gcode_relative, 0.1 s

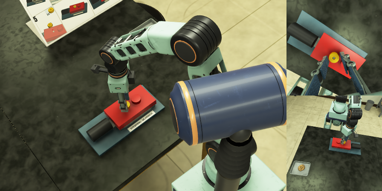R 446 100 97, 0 0 -100, 77 -64 0, 39. Base. Camera -291 432 1295, 49 -27 -83, -59 -80 -9

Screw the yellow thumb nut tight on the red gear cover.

G91 G1 X0.0 Y0.0 Z0.4 A0.0 B0.0 C11.0 S39.1
